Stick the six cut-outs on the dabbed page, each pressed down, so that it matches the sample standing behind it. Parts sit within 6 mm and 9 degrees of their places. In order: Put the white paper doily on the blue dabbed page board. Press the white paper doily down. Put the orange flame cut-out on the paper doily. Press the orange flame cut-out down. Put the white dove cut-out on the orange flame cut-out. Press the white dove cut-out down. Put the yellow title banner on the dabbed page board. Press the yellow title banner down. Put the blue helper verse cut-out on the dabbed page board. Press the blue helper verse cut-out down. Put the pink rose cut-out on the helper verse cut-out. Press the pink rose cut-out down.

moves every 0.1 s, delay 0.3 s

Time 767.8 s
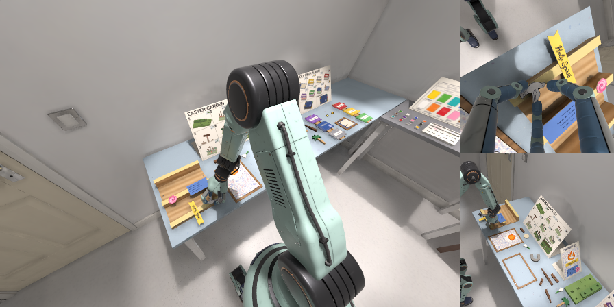C548 R477671332466591477413479545037t500474646i523513646m476514647e513533317

R526500549503501494500
R526502550503501494500
R526505550504501495500
R525508549504502495500
R522512543504502494500
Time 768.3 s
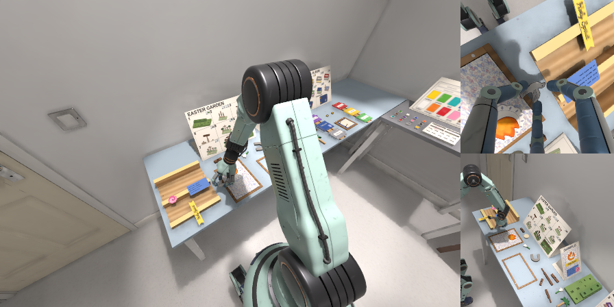C548 R491668357473595482413484546037t500474646i523513646m476514647e521536323

R517514535504501495500
R511515523504501496500
R506514513503501497500
R502509505
R500504501501500499500
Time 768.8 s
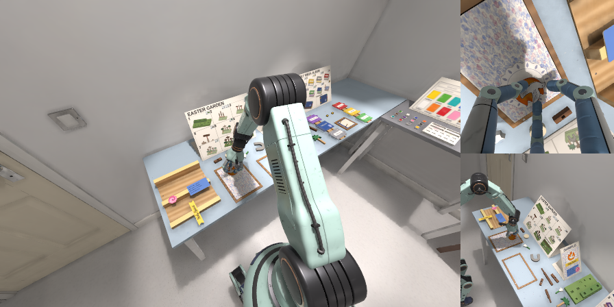C548 R501674377480597488413488547037t500474646i523513646m476514647e524543331

R500501500
hold
hold
hold
hold
R499503499
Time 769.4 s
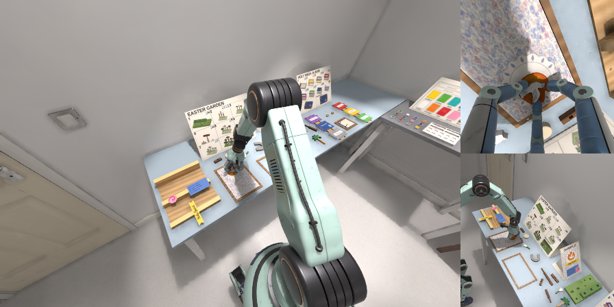C548 R502677380483598491413489547037t500474646i523513646m476514647e524547333

R498504499
R499503500t500501500m500499500
Rt500499500i501501500m499501500
R500501500t500496500i503502500m497502500
Rt500495500m497502500
Ri502501500m497501500
hold
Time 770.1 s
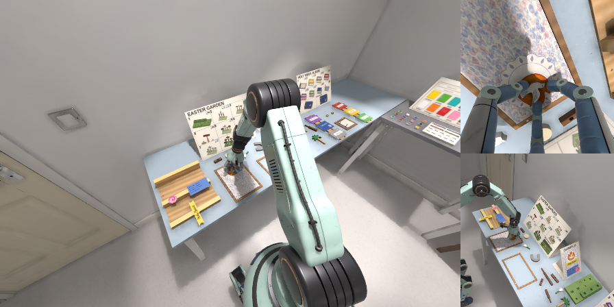C548 R502678380483598491413489547037t500475646i523514646m476514647e524547334

Rt500497501
Rt500496501
hold
Rt500496501
Rt500496501
hold
R500500500500500499500t500496502
R500497498498500496500
R500494495497500493500
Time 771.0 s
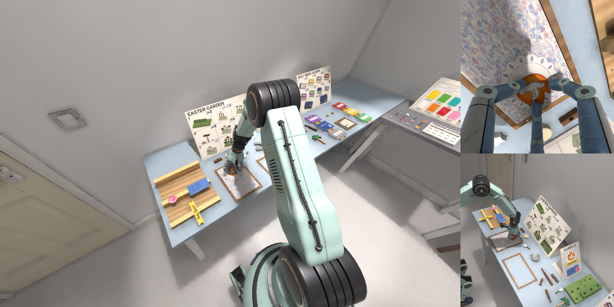C548 R502678380483598491412489547045t500471646i526515646m472516647e524547334

R502494483496500492500t500499500
R504496473496500492500t500501499i501500501m501500500
R503501480
R501506492499500498500i501501501
R500509499
